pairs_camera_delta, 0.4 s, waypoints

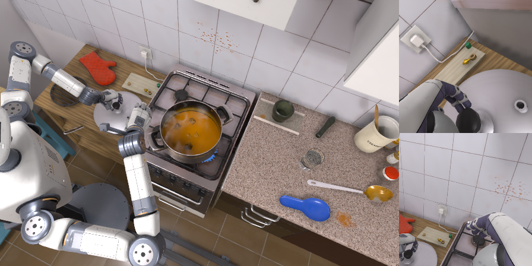R -266 -58 1015, -40 0 91, 40 -90 18, 96, tips 15 -12 123, 21 106 124, 4 106 125, -13 107 122, -28 104 102. L -474 -157 1450, -4 45 89, -56 73 -39, 47, tips 15 -16 124, 24 -78 126, 7 -78 126, -10 -40 66, -22 -40 59. Base. Camera 1326, 5 -45 -89

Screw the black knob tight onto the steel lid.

R: position x=+1 y=+0 z=+0 rotation rx=+0.5 ry=+0.2 rz=+0.3 thumb thumb_x=+0 thumb_y=+0 thumb_z=+0 ring ring_x=+0 ring_y=+0 ring_z=+0 | L: position x=+0 y=-1 z=+1 rotation rx=+2.7 ry=-24.3 rz=-47.6 grip=-2 thumb thumb_x=+0 thumb_y=-2 thumb_z=+0 index index_x=+0 index_y=+2 index_z=+0 middle middle_x=+0 middle_y=+2 middle_z=+0 ring ring_x=+0 ring_y=+0 ring_z=+0 little little_x=+0 little_y=+0 little_z=+0 | base forward=+0 left=+0 turn_left=+0.0
